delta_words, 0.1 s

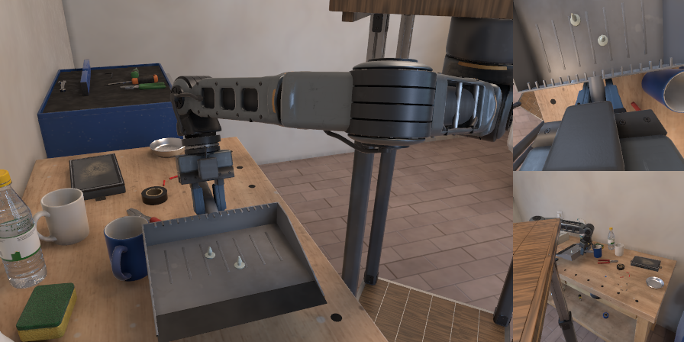R -84 419 660, 11 93 -34, -95 0 -30, 26. Camera 1401, 0 44 90, 100 0 0

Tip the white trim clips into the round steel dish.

R up 5 near 1 tipnear 1 close 26
